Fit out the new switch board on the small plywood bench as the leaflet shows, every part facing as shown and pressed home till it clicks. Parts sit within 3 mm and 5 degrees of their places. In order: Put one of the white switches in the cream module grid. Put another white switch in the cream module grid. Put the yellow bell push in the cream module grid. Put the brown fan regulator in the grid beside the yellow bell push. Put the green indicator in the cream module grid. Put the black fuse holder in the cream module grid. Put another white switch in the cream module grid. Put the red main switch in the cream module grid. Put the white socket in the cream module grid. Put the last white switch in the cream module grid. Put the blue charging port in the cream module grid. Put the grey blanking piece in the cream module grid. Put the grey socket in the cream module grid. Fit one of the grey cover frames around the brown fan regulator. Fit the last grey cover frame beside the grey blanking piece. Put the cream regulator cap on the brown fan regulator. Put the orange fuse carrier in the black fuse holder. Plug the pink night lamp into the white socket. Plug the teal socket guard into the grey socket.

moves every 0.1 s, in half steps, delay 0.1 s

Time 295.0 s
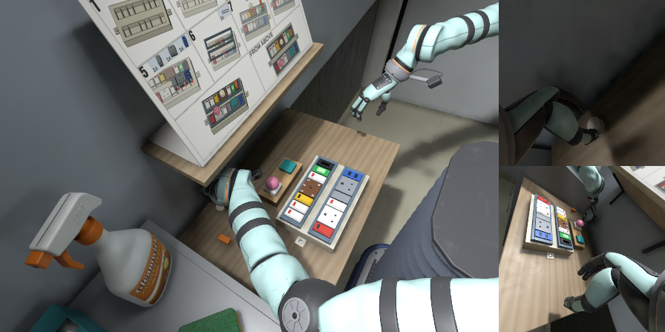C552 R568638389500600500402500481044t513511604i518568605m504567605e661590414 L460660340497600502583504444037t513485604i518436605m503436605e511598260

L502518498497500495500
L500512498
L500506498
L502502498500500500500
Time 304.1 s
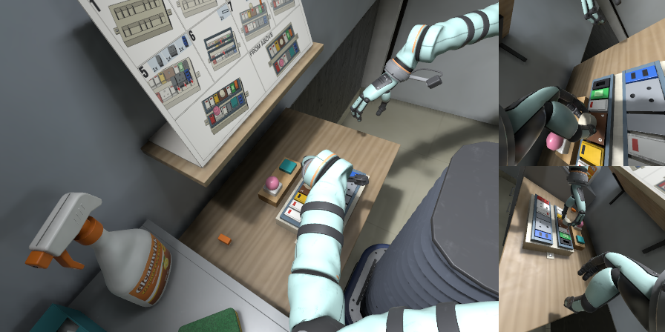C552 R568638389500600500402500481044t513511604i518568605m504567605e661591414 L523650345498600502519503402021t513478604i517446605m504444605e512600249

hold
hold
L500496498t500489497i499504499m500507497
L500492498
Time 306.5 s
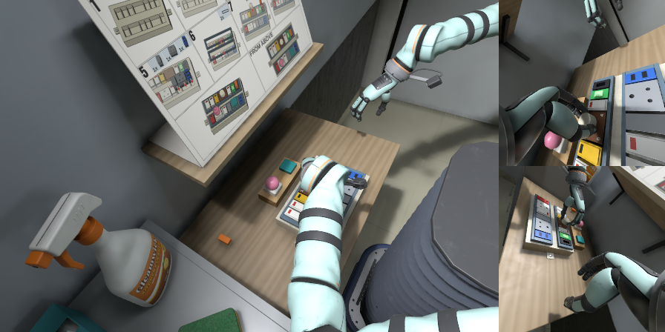C552 R568638389500600500402500481044t513511604i518568605m504567605e661591414 L523651345502600506519506402020t514478604i517446605m503445605e513601247

hold
Lt499488497i500504499m501507497
L500494498t499489497
L500490498
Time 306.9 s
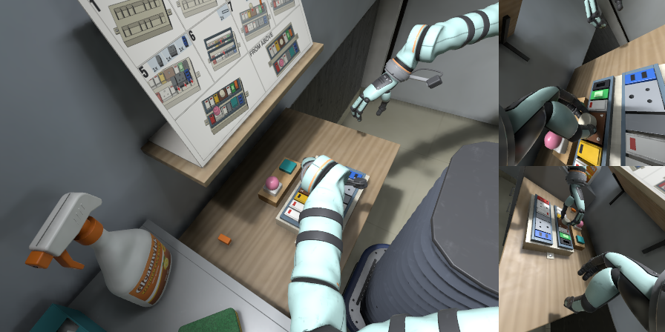C552 R568638389500600500402500481044t513511604i518568605m504567605e661591414 L524650345502600506519506402021t513478605i518446605m504444605e513601247

Lt500489497
hold
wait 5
L500500500502500502500
hold
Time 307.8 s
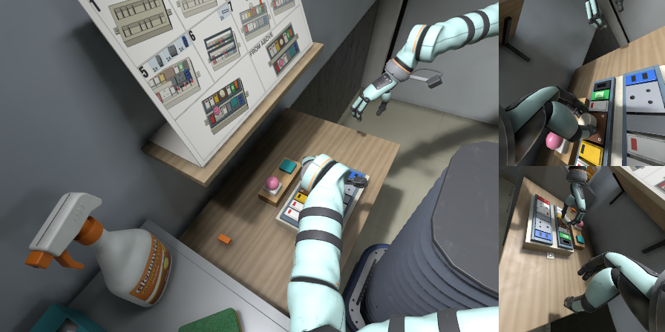C552 R568638389500600500402500481044t513511604i518568605m504567605e661590414 L524649345502600506519506402021t513479604i518446605m504444605e512600247

L502500498
L502502498
L500504498
L500504498
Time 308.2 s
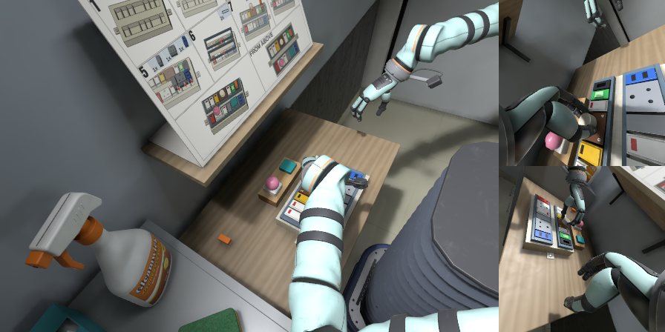C552 R568638389500600500402500481044t513511604i518568605m504567605e661590414 L523650345501600507519507402021t513479604i518446605m504444605e513601247

L502506498t501487497i499505499
L500508498t501485496i499506498m500508497
L500496498t501484496i499507498m500509497
hold
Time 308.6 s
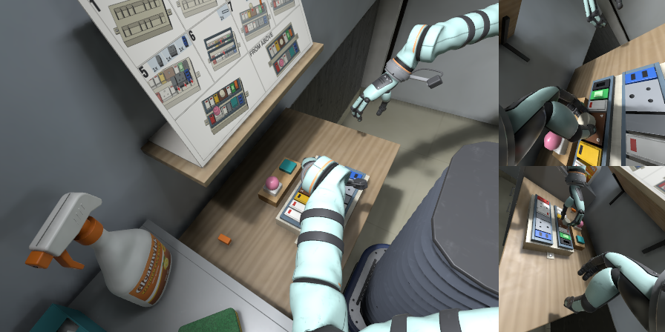C552 R568638389500600500402500481044t513511604i518568605m504567605e661591414 L523651345501600507519507402020t514478604i518446605m504444605e513601247

L500498498
hold
hold
hold
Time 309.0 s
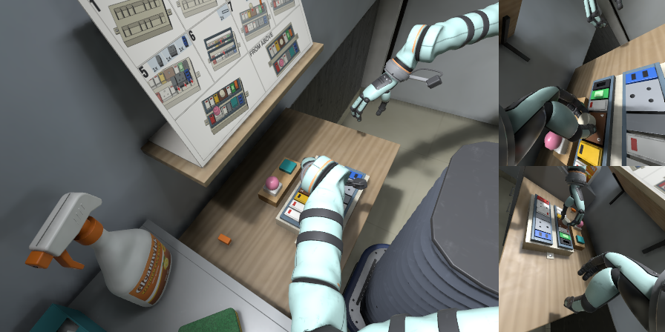C552 R568638389500600500402500481044t513511604i518568605m504567605e661591414 L523651345501600507519507402020t514478604i517446605m503444605e513601247

L502494498t500489497i500504499m500508497
L502490498t499490497m500507497
L500490498
hold
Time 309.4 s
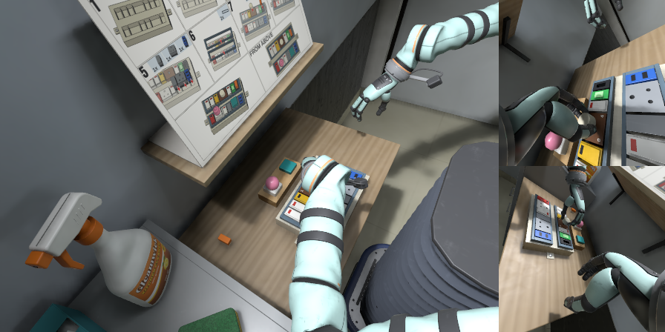C552 R568638389500600500402500481044t513511604i518568605m504567605e661591414 L524650345501600507519507402020t514478604i518446605m503444605e513601247

hold
hold
hold
L502498498503500505500
L503500496506500509500
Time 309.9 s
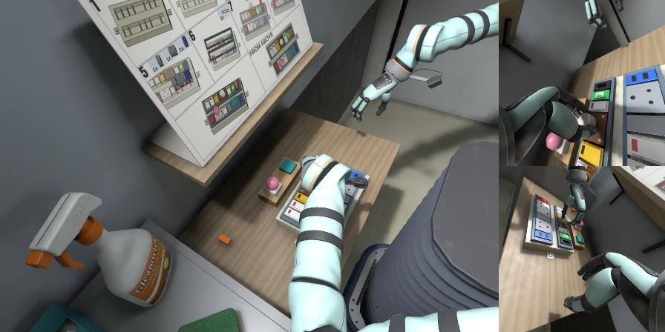C552 R568638389500600500402500481044t513511604i518568605m504567605e661590414 L523650345500600507519507402021t513478604i518446605m503444605e513601247

L505500495510500512500
L507498495512500514500
L505500495508500510500
L503504496
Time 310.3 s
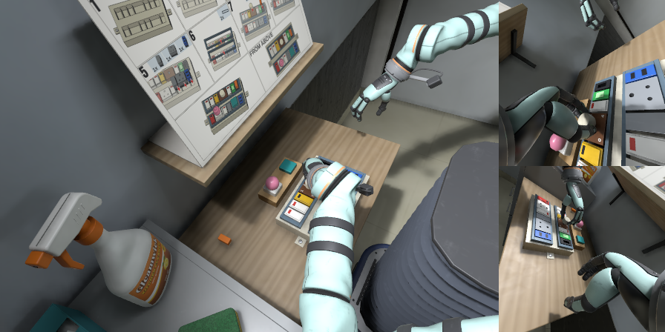C552 R568638389500600500402500481044t513511604i518568605m504567605e661590414 L524650345491599514518515403021t513478604i518446605m503444605e516604244

L502504498502500502500
L500504500
L500504498500500500500
L500506498t500488497m501507498
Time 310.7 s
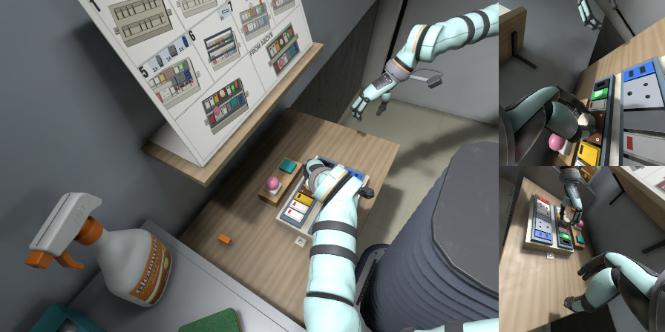C552 R568638389500600500402500481044t513511604i518568605m504567605e661590414 L524651345490598515517517403020t513479604i518446605m503445605e517606243

Lt500486497i500505499
Lt500489498i500503499
L500498498
hold
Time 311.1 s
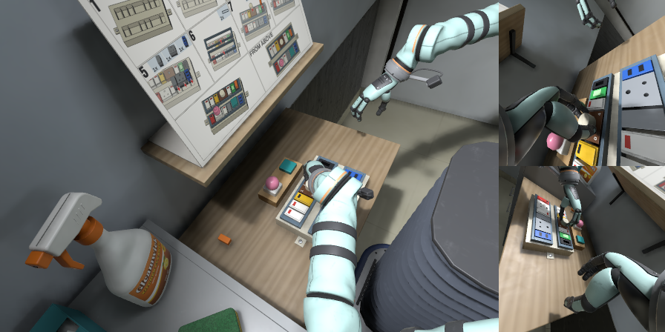C552 R568638389500600500402500481044t513511604i518568605m504567605e661591414 L524652345490598515518516403021t513479604i518446605m504445605e517606243

Lt500488497
L500500498t501481494i499508498m500509497
L500504498t502471489i499514495m500512495
L500508498t502470487i499515494m501513494
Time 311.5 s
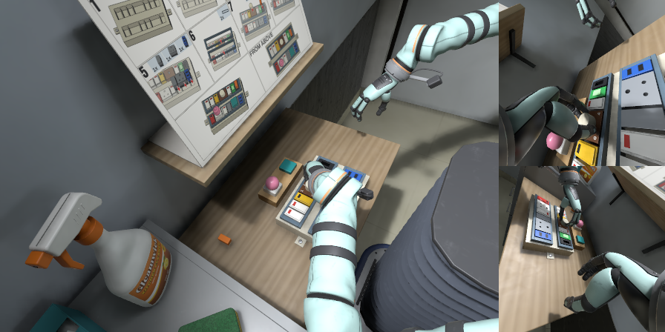C552 R568638389500600500402500481044t513511604i518568605m504567605e661591414 L524653345490598515518516403020t513478604i518447605m503445605e517606243

L500510498t503468486i499517493m501515493
L500512500t503466484i499519492m501517493
L500516500t504463481i499522490m501519491
L498518500t505461479i499524489m501517493
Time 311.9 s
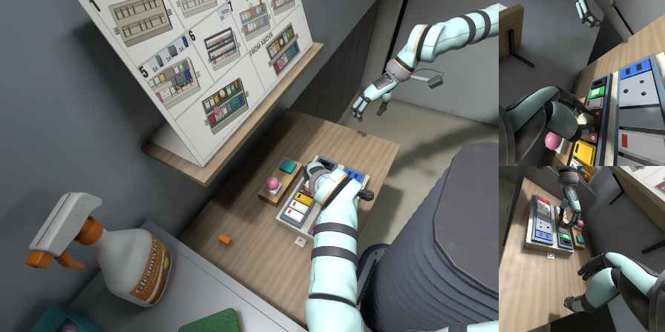C552 R568638389500600500402500481044t513511604i518568605m504567605e661591414 L524653344490598515517517403017t513476604i518447604m502444605e518606243

hold
L498516500t506462479
L496510501
L494504501502500500500
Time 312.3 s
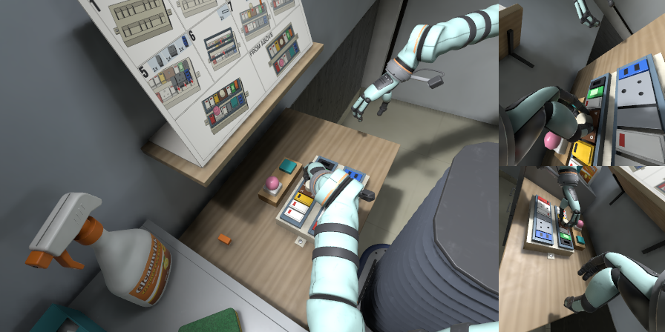C552 R568638389500600500402500481044t513511604i518568605m504567605e661591414 L525653344490598515517516403015t511474603i518449604m500444606e518606243

hold
L496504501
hold
hold
L500498500500500500500
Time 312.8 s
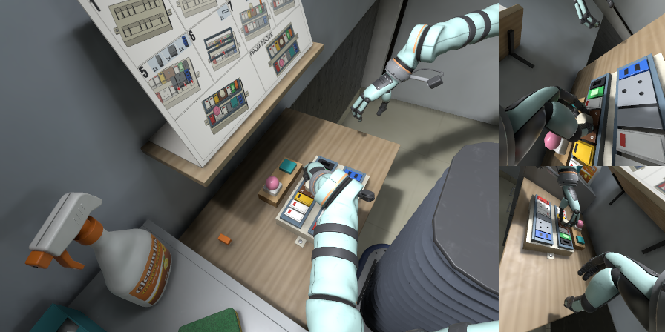C552 R568638389500600500402500481044t513511604i518568605m504567605e661591414 L525653344491598515517517403015t512474603i518450604m500444606e518606243

hold
hold
hold
L502496498
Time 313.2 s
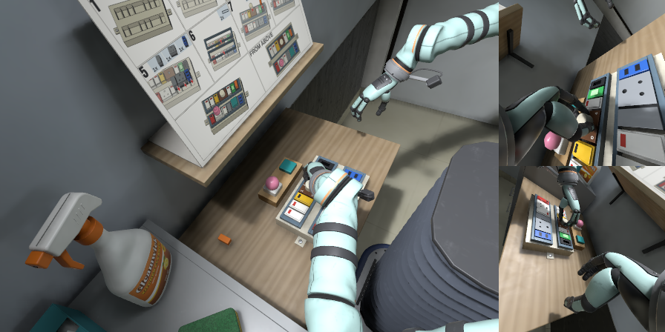C552 R568638389500600500402500481044t513511604i518568605m504567605e661591414 L525653344491598515517516403014t513474603i518450604m500444606e518606243

L502496498500500500500
hold
L500498498t504464480
Lt503468484i499518491m503515494
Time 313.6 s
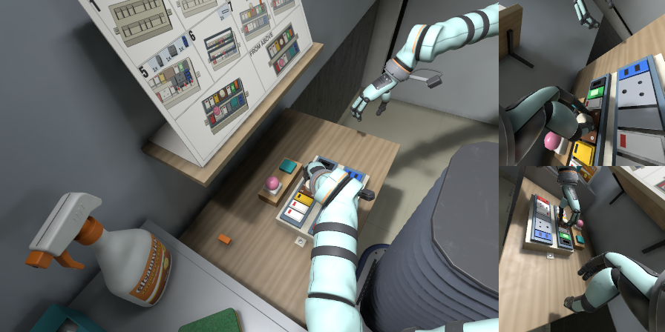C552 R568638389500600500402500481044t513511604i518568605m504567605e661591414 L525653344491599515517516403014t513474603i518450604m500444606e518606243

Lt501486495i499508497m502506498
Lt500501500i501500500m501500500
Lt500501500i502500500m500499500
Lt500501500i501499500m500499500
